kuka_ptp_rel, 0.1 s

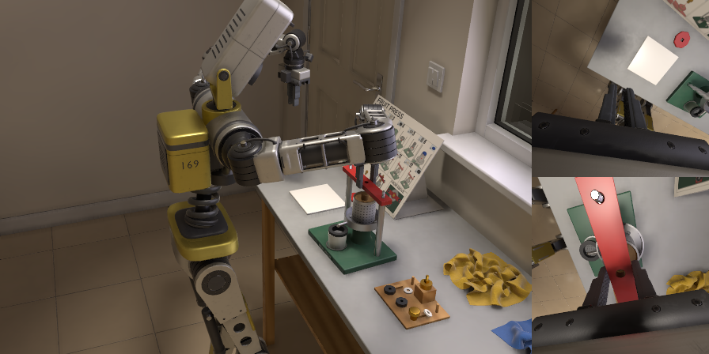R joints 104 26 -106 98 -78 79 -26, 441 -82 219, 0 0 -100, 100 8 0, 34. L joints 97 73 -75 113 -79 109 61, 370 335 322, 0 0 -100, 33 -94 0, 12. Torso joints 464. Base. Camera -305 -1435 1074, 27 83 -48, 95 -31 -1

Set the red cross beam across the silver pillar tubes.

R: PTP_REL {A1 -0.07, A2 0.15, A3 0.08, A4 -0.01, A5 0.07, A6 -0.11, A7 -0.14}
R: GRIP(48.9)
